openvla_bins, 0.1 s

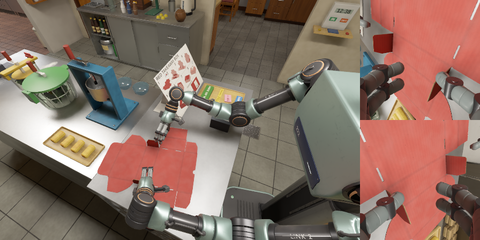R -93 94 832, -32 93 18, -27 10 -96, 40, tips 0 -29 146, 12 28 147, -12 28 147. L -131 243 705, -9 -3 100, 1 100 3, 40, tips 0 29 146, 12 -28 146, -12 -28 146. Base. Camera 796, -1 -65 -76

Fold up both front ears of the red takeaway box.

146 127 135 130 125 120 81 128 128 128 128 128 128 128 128 128 143 139 123 126 135 134 81 128 128 128 128 128 128 128 128 128 128 128 128
